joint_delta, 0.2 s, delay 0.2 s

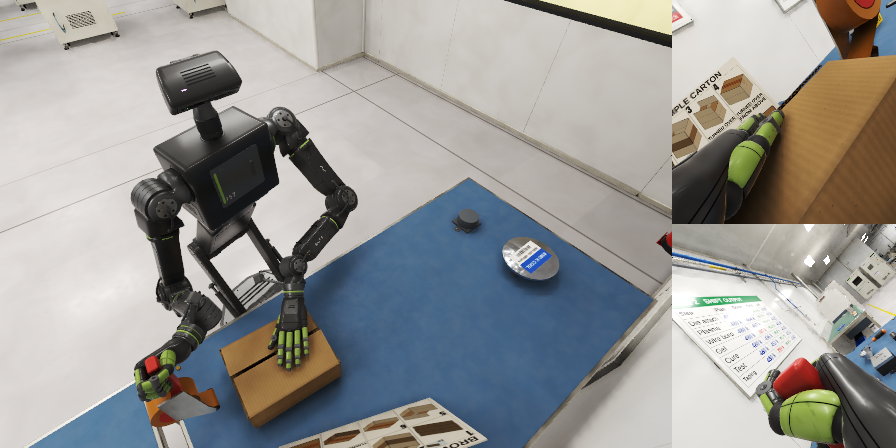R joints 4 17 10 123 -65 -64 134, 447 -494 1139, 88 -47 7, -47 -84 25, 0, tips 49 67 95, 19 34 75, 5 32 75, -8 27 74, -19 28 73. L joints 50 7 -83 91 8 -44 51, 448 -191 870, 25 -29 -92, -62 68 -39, 30, tips 55 -105 74, 27 -146 94, 5 -153 102, -18 -145 98, -40 -123 85. Torso joints 462. Base. Camera 844 -395 1851, -45 49 -75, 76 65 -3

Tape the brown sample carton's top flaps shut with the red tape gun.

R491485481484467498527500t497508494i500500498m500500497r500500498l502500497 L480496492468479525504499t502501501i499503504m500499499r500500500l499499500 B500500500
